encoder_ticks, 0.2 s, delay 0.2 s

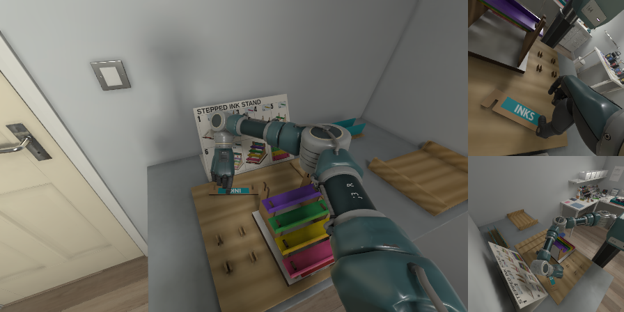R joints 88 33 -97 63 121 -105 -127, 538 -167 73, -1 1 -100, -94 35 1, 34, tips 15 13 109, 15 80 111, 6 44 74, -10 40 66, -21 39 59. Torso joints 631. Base. Head -21 40. Camera 134 -34 563, 72 -27 -64, -36 -93 0
3046,2420,939,2767,3430,856,601,34,15,13,109,15,80,111,6,44,74,-10,40,66,-21,39,59,631,0,0,2048,1809,2499

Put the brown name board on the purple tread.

2997,2394,936,2659,3390,856,509,34,15,13,110,15,80,111,6,44,74,-10,40,66,-21,40,59,631,0,0,2048,1810,2500
